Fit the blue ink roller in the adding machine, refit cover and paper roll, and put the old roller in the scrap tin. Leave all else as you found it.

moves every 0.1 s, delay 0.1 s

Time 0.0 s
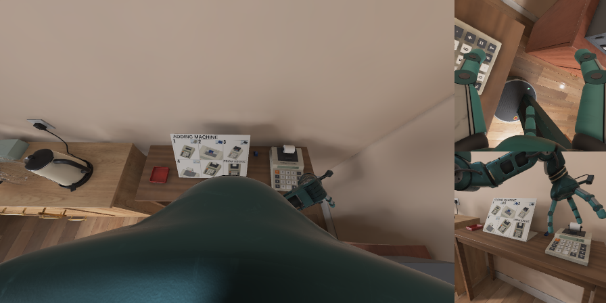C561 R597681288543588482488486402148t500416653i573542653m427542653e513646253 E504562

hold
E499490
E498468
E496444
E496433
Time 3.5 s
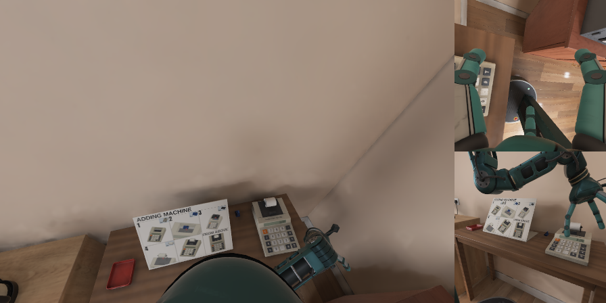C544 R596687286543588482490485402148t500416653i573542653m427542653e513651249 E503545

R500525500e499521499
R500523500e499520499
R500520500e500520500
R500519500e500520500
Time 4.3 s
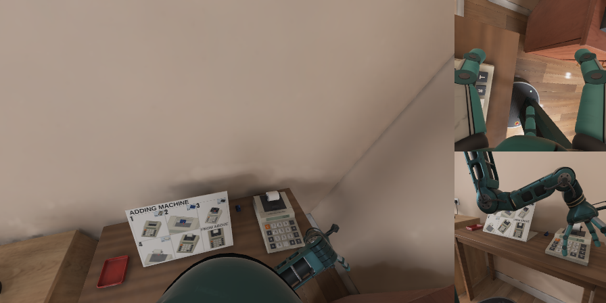C544 R596686286543588482490486402148t500416653i573542653m427542653e513650249 E503545

R500500500
hold
hold
R499493501501498502500t500503500i498499500m502499500
R498484503503495504500t500508500i493496500m507496500
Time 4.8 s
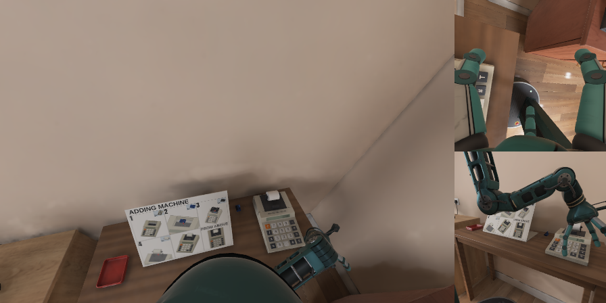C544 R596686286543588482490486402148t500416653i573542653m427542653e513651249 E503545

R496476508508490506500t500512500i490494500m510494500
R492473515511485507500t500510500i491495500m509495500
R487476523513480505500t500508500i491495500m509495500
R483481530513477502500t500505500i491495500m509495500
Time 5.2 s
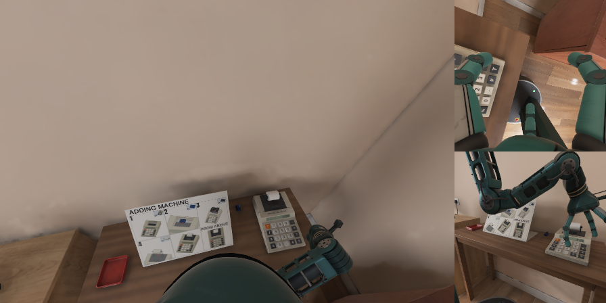C544 R594677290538593498505495400128t500428653i563536653m437536653e517650250 E503545

R480486536509474499500t500505500i491495500m509495500
R478491541504472497500t500506500i491495500m509495500
R477495543500472497500t500507500i491495500m509495500
R477498543496472497500t500508500i490494500m510494500
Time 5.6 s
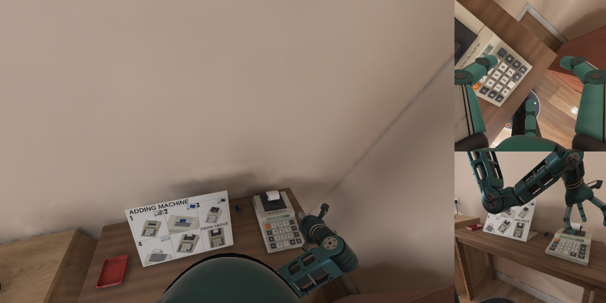C544 R585670306534591523542508409107t500435653i552530653m448530653e520649252 E503545

R477499543494472498500t500508500i496498500m504498500
R478500543493473501500t500508500i496498500m504498500
R479499542493474506500t500508500i497498500m503498500
R479499541494476511500t500499499i495497499m505497499
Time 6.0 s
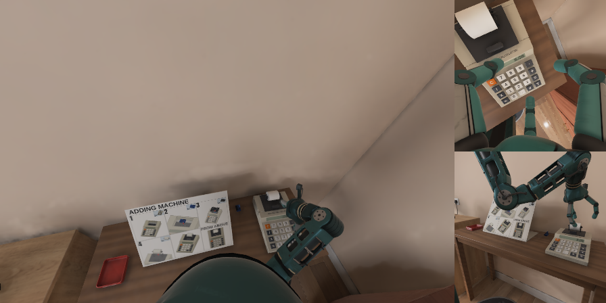C544 R575670325526592528575500434088t500445653i544526653m456526653e526646262 E503545

R481499538497479513500t500511498i481489496m519489496
R483500534501483512500t500501500i499499500m501499500
R488500525503489508500t500502501i505503501m495503501
R492499516503493505500t500498501
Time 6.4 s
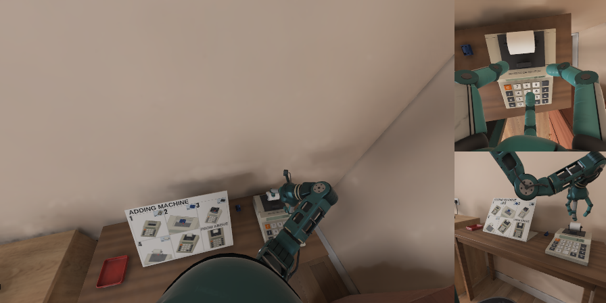C544 R566670341501596528591511461065t500453652i533519651m468519651e535637275 E503545

R496499507
R498500502
hold
hold
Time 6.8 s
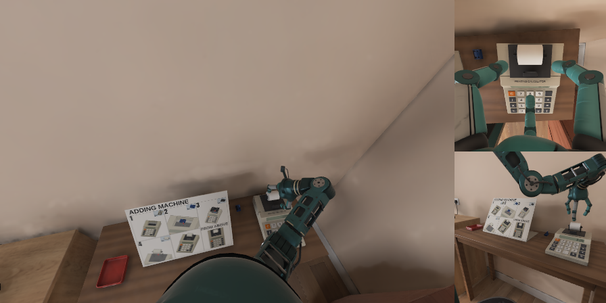C544 R564670346495595530593516467080t500451653i542524653m458524653e537635278 E503545

R500507503
R499515507
R498521510
R498524511
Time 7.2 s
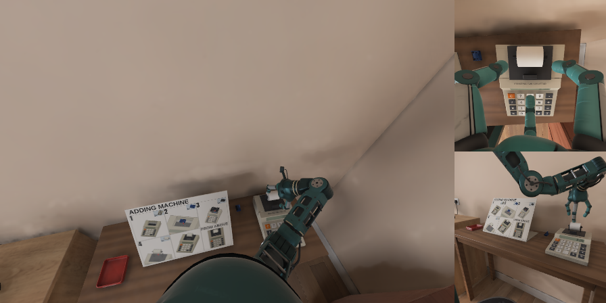C544 R563674348495595530593516467080t500451653i542524653m458524653e537635279 E503545

R499523508
R500519504
R500516501
R499513500
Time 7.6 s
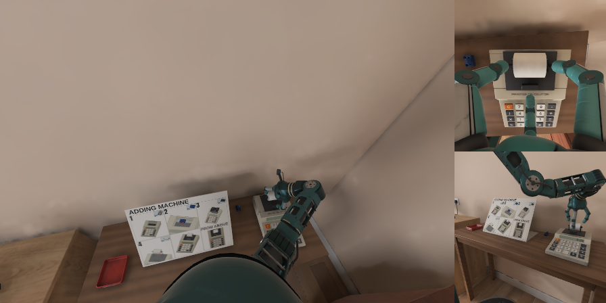C544 R563683351495595530593516467080t500451653i542524653m458524653e536634280 E503545

R499508500
hold
hold
Rt500503500i497499500m503499500
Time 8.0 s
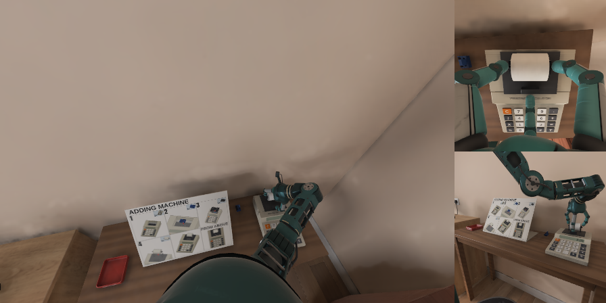C544 R563686351495595530593516467080t500451653i542524653m458524653e536634280 E503545

Rt500509500i493496500m507496500
Rt500512500i489494500m511494500
Rt500505500i497498500m503498500
Rt500503499i495497499m505497499
Rt500506498i490494497m507496498
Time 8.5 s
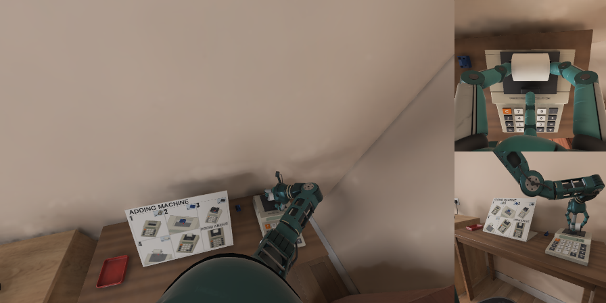C544 R563686351495595530593516467064t500460653i536521653m466520653e536635280 E503545

Rt500508498i488493497m510494497
Rt500508498i489494497
Rt500511498i487493497m506496499
Rm503498499
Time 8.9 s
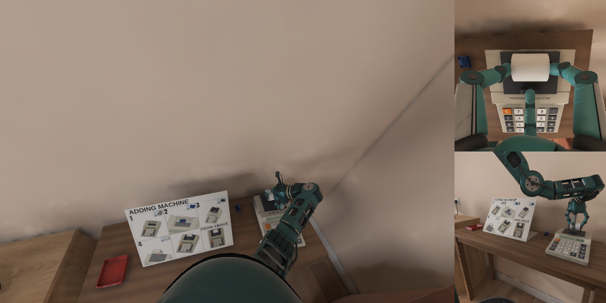C544 R563686351495595530593516467056t500460652i535520652m475515650e536635280 E503545

hold
R500499500
R500493500
R500486500
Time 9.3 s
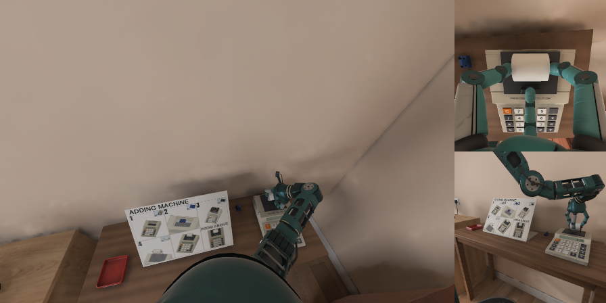C544 R563686351495595530593516467053t500461653i535520652m478513649e536634280 E503545

R500481500
R500479499
R497481497500501499500
R493484495500503498500
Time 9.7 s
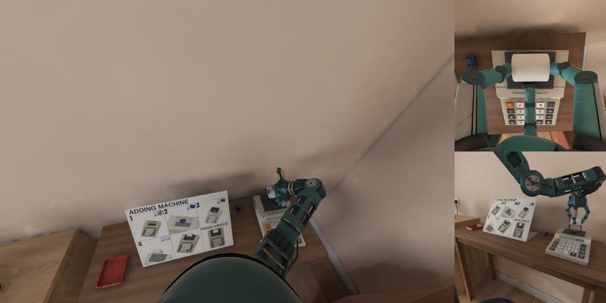C544 R563678350495595530593515466053t500461653i535520652m478513649e536634280 E503545

R484488489501506496500
R475492482502509493500
R469496478504512492500
R467497477505513493500
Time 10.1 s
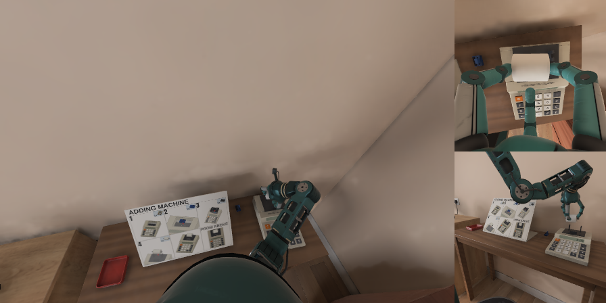C544 R553673343508594533589508455053t500461653i535520652m478513649e523644270 E503545

R466499475506514497500
R466501475506515501500
R467505476505515505500
R470511477504515508500
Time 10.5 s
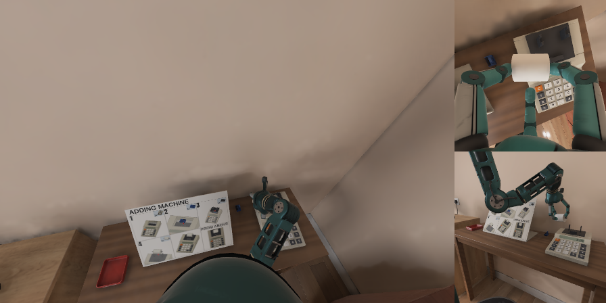C544 R539674333516591537576512437053t500461653i535520652m478513649e507651252 E503545

R473520479503515509500
R476527482502515508500
R481534486498515507500
R486539490495514506500
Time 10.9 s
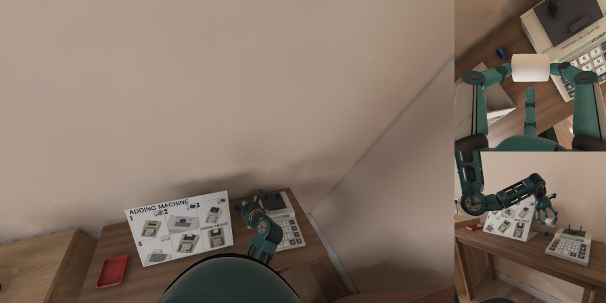C544 R529683326514592537560522423053t500461653i535520652m478513649e498652240 E503545

R490540494494513503500
R494537497495511500500
R497529499497508498500
R499521499
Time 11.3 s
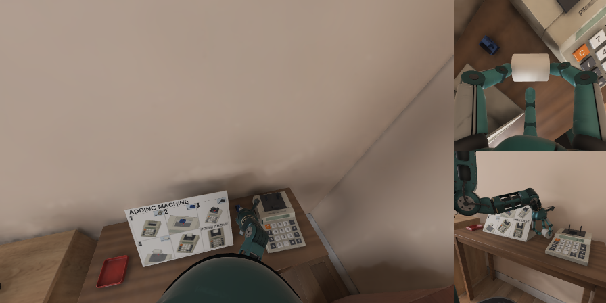C544 R525700323516595526544517412053t500461653i535520652m478513649e495652233 E503545

R500514499500502499500
R500510500500501500500t500507498i490495497
R500505500t500502499i496498499
R500501500t500499500i501500500
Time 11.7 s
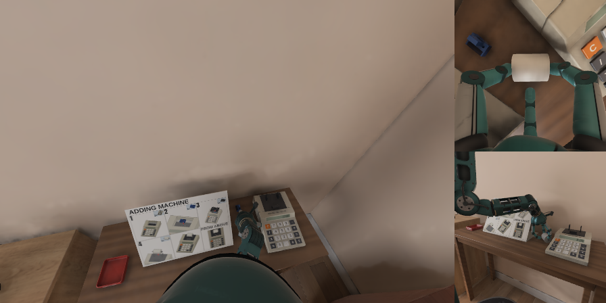C544 R525705323518595525542516411054t500461652i535520652m478513649e495652232 E503545

Rt500499500i501501500m499501500
Rt500499500i502501500m498501500
Rt500498500i502501500m497502500
Rt500495500i504503500m492504501
Rt500493500i506504500m486508502
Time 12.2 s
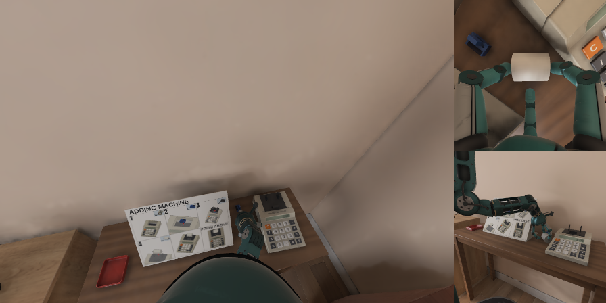C544 R525706323518595525542516411060t500458653i538522652m475514649e495652232 E503545

Rt500495500i504502500m486508503
Rt500498500i501500500
Rm495503501
hold
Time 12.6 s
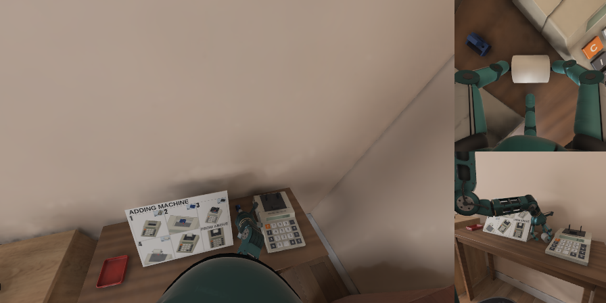C544 R525706323518595525542516411078t500452653i542524652m460523652e495652232 E503545

hold
R500493500
R500485501t500503500i498499500m502499500
R501478501500497500500t500509500i493496500m507496500
R503473501500494501500t500512500i490494500m510494500
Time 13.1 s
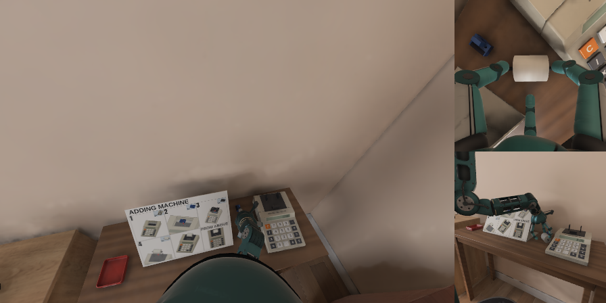C544 R525702323518595525542516411077t500453653i541524653m460523652e495652232 E503545

R509470504502490500500t500512500i490494500m510494500
R515470508505487499500t500512500i489494500m510494500
R521475511506486496500t500505500i490494500m509495500
R525482513505485493500t500505500i495497500m504498500
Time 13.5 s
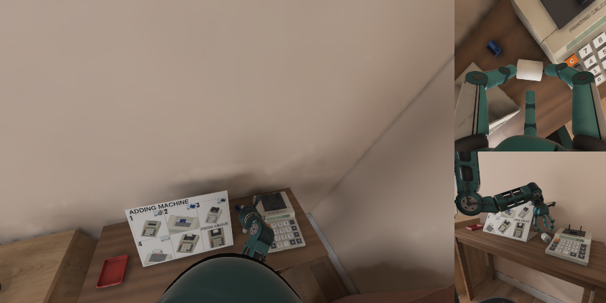C544 R529690325514594531554519418050t500468653i530517653m471517652e497652237 E503545

R527489515501484492500t500502500
R528493516498484491500t500506498i495497498m505497498
R529496517495485492500t500502500i498499500m502499500
R529499517493486493500t500503499i496498499m504498499
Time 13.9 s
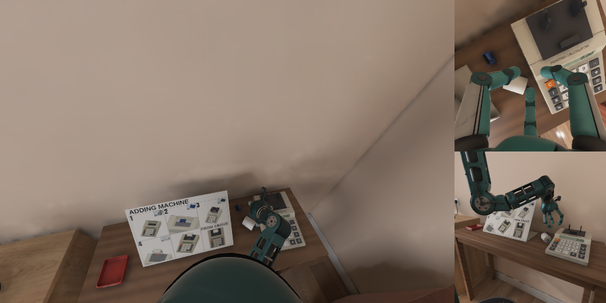C544 R540684331517591538574514434038t500473652i524514652m476514652e504652248 E503545

R526499516490487497500t500498501i501501501m499501501
R523499514487488500500t500499501
R521499512485490503500
R520500512484492505500
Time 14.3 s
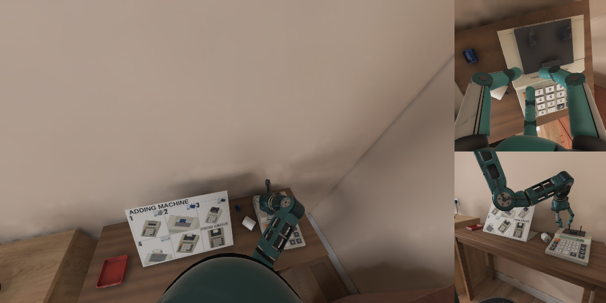C544 R552684338515595528586501450035t500474652i522513652m478513652e518648264 E503545

R520499512484493507500
R519499512486493507500
R518499510489494506500
R514499508493496504500
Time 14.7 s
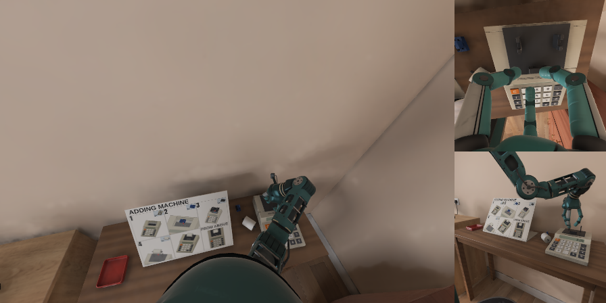C544 R560684342504600507592499460036t500474653i523513653m477513652e532636281 E503545

R508500504497498502500
R502500501
hold
hold
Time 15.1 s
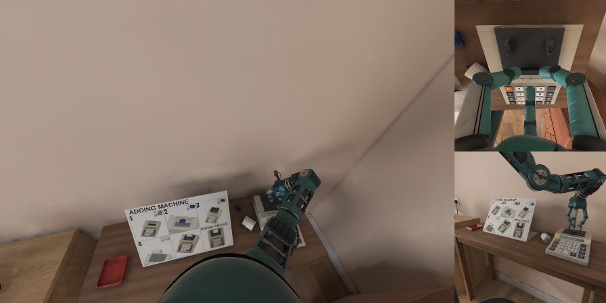C544 R564684344500600500593500464036t500474653i523513653m477513652e538629288 E503545

hold
hold
R500507500
R500514500
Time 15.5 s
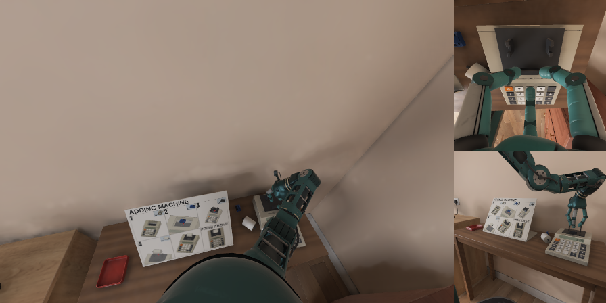C544 R564685344500600500593500464036t500474653i523513653m477513652e538629287 E503545

R500517500
R500517500
R500516500
R500513500
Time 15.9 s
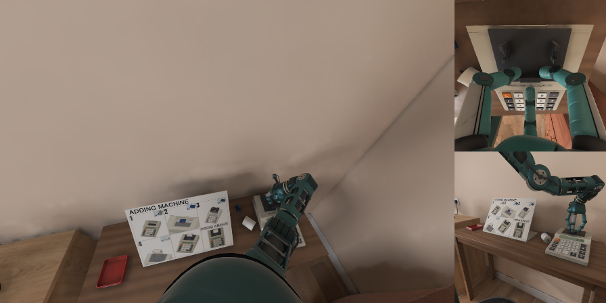C544 R564691344500600500593500464036t500474653i523513653m477513652e538629288 E503545

R500507500
hold
hold
Rt500504500i498499500m502499500
Rt500506500i496497500m504498500
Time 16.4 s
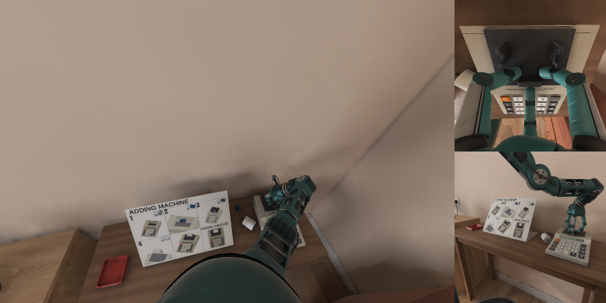C544 R564694345500600500593500464036t500474653i523513652m477513652e538628288 E503545

hold
Rt500507499i495497500m504497500
Rt500506499i495497500m504497500
Rt500506500m504497500
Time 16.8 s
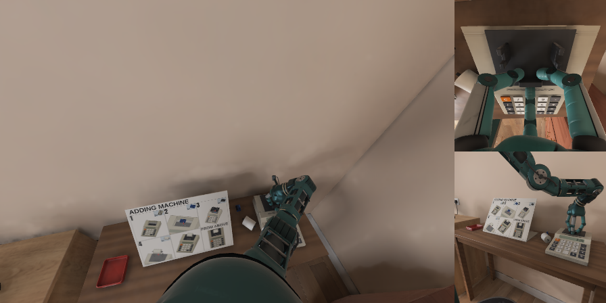C544 R564694345500600500593500464023t500482652i517510653m482510653e538628288 E503545

Rt500505500i495497500m500500499
Rt500505500i495497500m499500500
Rt500505500i495497500
Rt500505500i495497500
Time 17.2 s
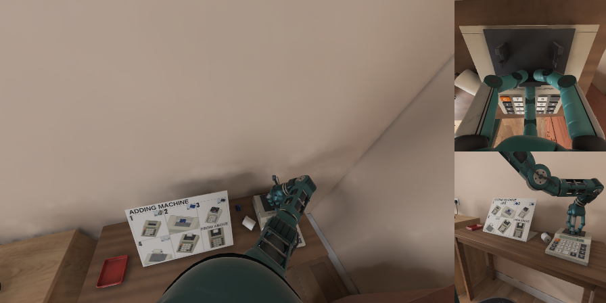C544 R564694345500600500593500464016t500487653i513507653m482510653e538628288 E503545

Rt500506500i495497500
Rt500500499i495497500
Rt500499499i494497499
Rt500507497i493496496m508496497
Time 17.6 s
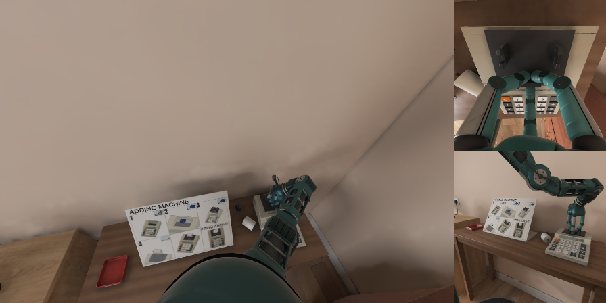C544 R564693345500600501593500464012t500489653i508505653m481511653e538628288 E503545

Rt500517492i482490487m520489489
Rt500524486i473484477m530483480
Rt500524484i471483474m531482478
hold
R500501499499500500500
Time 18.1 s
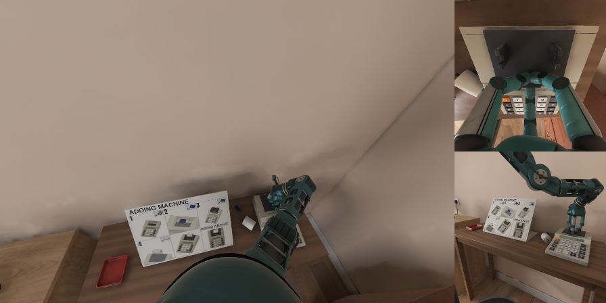C544 R564694345500600500593500464005t500494651i506503652m483510652e538628288 E503545

R500500500497500499500i472484475
R499498500495500499500m530483479
R500497501493500499500
R500496502492500499500
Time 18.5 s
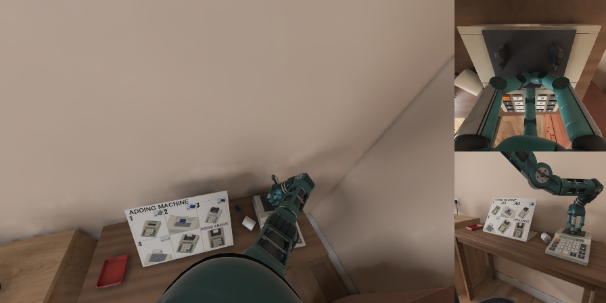C544 R564693345501600493593496464005t500494651i506503651m483510652e539625291 E503545

R499497502492500499500t500518489i478487483m525487485
R499497501494500499500t500516491i480488485m522488487
R500499501m523488487
R500500500498500500500m523487486
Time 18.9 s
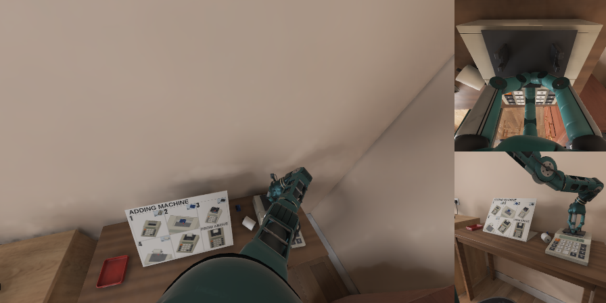C544 R564692345502599485593492465005t500494651i506503651m483510652e540620296 E503545

R500500500499500500500
hold
R500499500
R500493500
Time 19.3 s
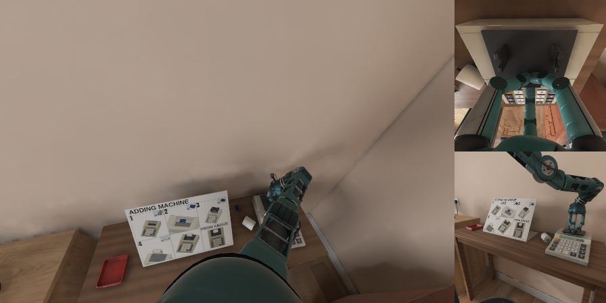C544 R564692345502599485593492465005t500494651i506503651m483510652e540620296 E503545

R499487499501500500500
R496486495505501499500
R492488488508501498500
R488489483512501497500t500520487i476486480m527485482
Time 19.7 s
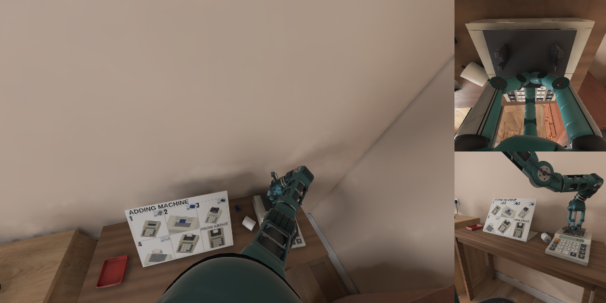C544 R562687343504600491593493463006t500494652i506503652m483510652e536629289 E503545

R486490480515502495500t500522485i473485477m529483479
R485492478517502495500t500523484i472484475m531482478
R484493476517502495500
R482495473517502495500
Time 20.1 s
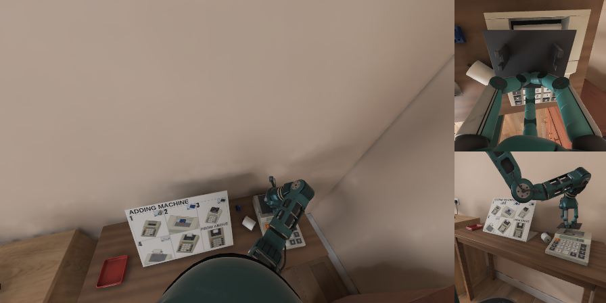C544 R557683336510599512592496460005t500494651i506503651m483510652e527641275 E503545

R478498469516502495500i472484476
R475501464513503496500
R472505460508504498500
R470510457504504500500
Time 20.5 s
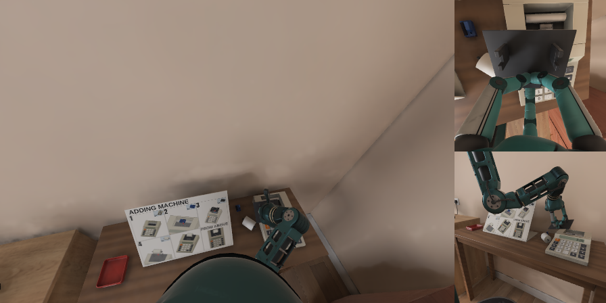C544 R547682322518593532590499456005t500494651i506503651m483510652e511651254 E503545

R471514457501503502500t500521486i474485478m528484480
R472517460498503504500t500516491i480488485m522487487
R473519463492503506500
R475521466487502508500
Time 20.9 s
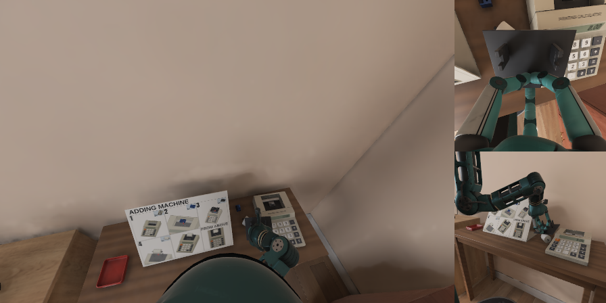C544 R535689304516594531587502451005t500494651i506503652m483510652e494652237 E503545

R479524471486501510500t500518489i478488483m524486485
R485527477487501510500t500517490i479488484m523487486
R491528486487504508500t500519488i477487482m525485484
R495525494487506506500t500521486i475485478m528484481
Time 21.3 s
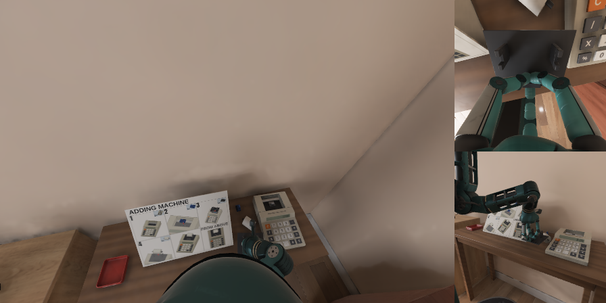C544 R526700292503599512586504448005t500494652i506503652m483510652e489651233 E503545

R497519500488506503500t500523484i472484475m530482478
R499513502491505500500
R500510501
R500508500t500513492i483490488m518490490
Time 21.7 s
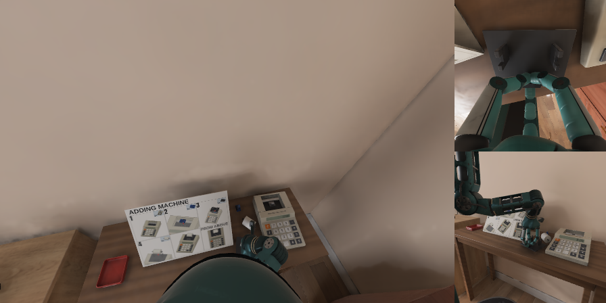C544 R525708291500600496581498441005t500494651i506503651m483510652e493652235 E503545

Rt500501499i498499499m502499499
R500501500t500499500i501500500m499500500
Rt500499500i501501500m499500500
Rt500498500i502501500m499500500
Rt500497500i502501500m499501500
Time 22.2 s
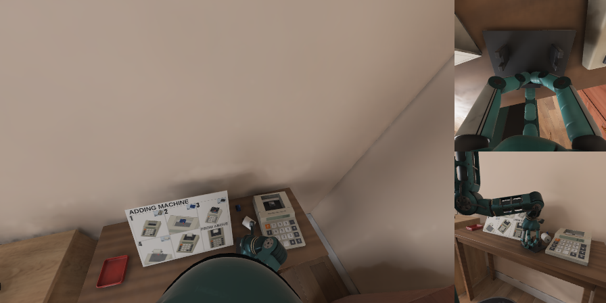C544 R525709291500600497581498441010t500492651i508504652m481511652e493652236 E503545

Rt500489500i510506500m493504499
Rt500484501i514508501m489507500
Rt500483501i515509501m489506500
Rt500486501i513507501m497502500
Rt500492501i508504501m501499500
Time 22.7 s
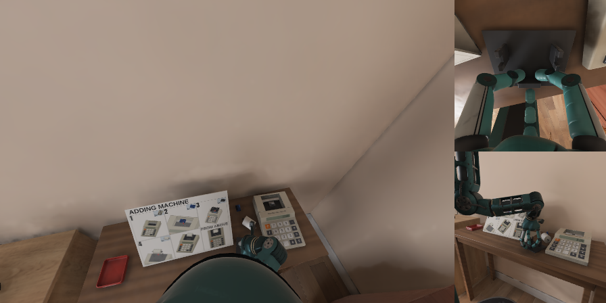C544 R525709291500600497581498441034t500479651i518510651m472516652e493652236 E503545

Rt500499501i501501501m507496500
Rt500502500i497498499m503498499
Rt500511496i486492494m513493494
Rt500520491i475485486m523487488
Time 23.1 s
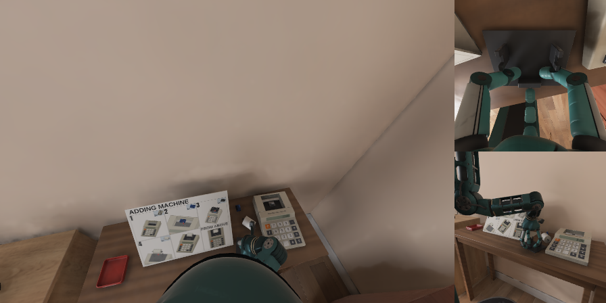C544 R525709291500600497581498441036t500474651i521512651m476514651e493652236 E503545

Rt500522489i473484483m526485485
Rt500515493i481489488m519489489
R500499500t500507498i486492493m516491493
R500493500t500500501i494496497m509495496
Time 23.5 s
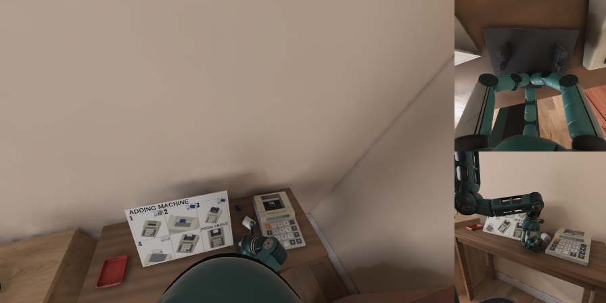C544 R525709291500600497581498441008t500491645i508505646m484509647e493652235 E503545

R500486500i494497497m509495496
R501478502502501499500t500508496i486492490m519489489
R503472504506502498500t500510494i484491488m521488487
R506471508510502496500t500512494i481489487m523486486
